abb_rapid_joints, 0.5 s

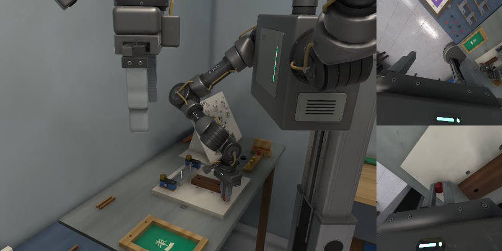R joints 54 10 -125 115 -66 -49 -13, 203 -125 36, 0 0 -100, 48 -88 0, 18. L joints -15 139 16 104 -69 44 127, 428 478 586, 0 0 -100, 0 -100 0, 110. Torso joints 929. Base. Camera 381 856 703, -3 -93 -36, -100 2 2
T_ROB_R: MoveAbsJ [54.1,10.0,-125.4,114.6,-66.4,-48.9,-13.0], vmax, fine, tool0;
T_ROB_R: g_MoveTo 17.6;
T_ROB_L: MoveAbsJ [-15.0,139.2,16.0,104.5,-69.4,43.6,126.7], vmax, fine, tool0;
T_ROB_L: g_MoveTo 110.0;
Set_torso [929.4];
Set_base [0.0,0.0,0.0];

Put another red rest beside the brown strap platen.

T_ROB_R: MoveAbsJ [54.0,9.9,-125.5,114.6,-66.5,-49.0,-12.9], vmax, fine, tool0;
T_ROB_R: g_MoveTo 27.6;
Set_base [0.1,0.0,0.0];
